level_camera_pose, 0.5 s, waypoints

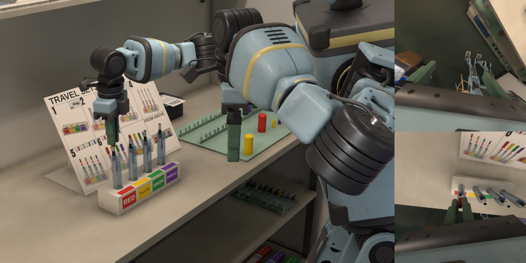R -216 602 1337, 0 100 0, 29 0 96, 11. L 70 426 940, 0 100 0, 5 0 100, 110. Base. Camera 807, 0 40 92, 100 -1 0
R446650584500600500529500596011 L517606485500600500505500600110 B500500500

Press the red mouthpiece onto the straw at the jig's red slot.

R446654584500600500529500596000
